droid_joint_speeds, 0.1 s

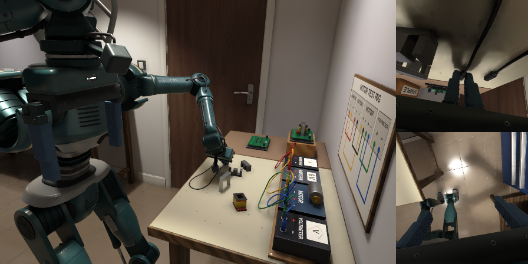R joints 137 64 -108 107 -63 107 -136, 375 -314 357, 0 0 -100, 0 -100 0, 110. L joints 89 54 -127 110 51 -94 -30, 401 412 23, 8 70 -70, -99 13 1, 10. Torso joints 424. Base. Camera 639 -561 500, -34 88 -32, 93 36 1

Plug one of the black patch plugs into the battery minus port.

[0.01, 0.00, 0.00, 0.01, 0.01, 0.00, 0.02, 0.00, 0.58, 0.92, -0.11, 0.80, -0.40, 0.03, -0.66, 1.00, 0.001, 0.000, 0.000, 0.00]
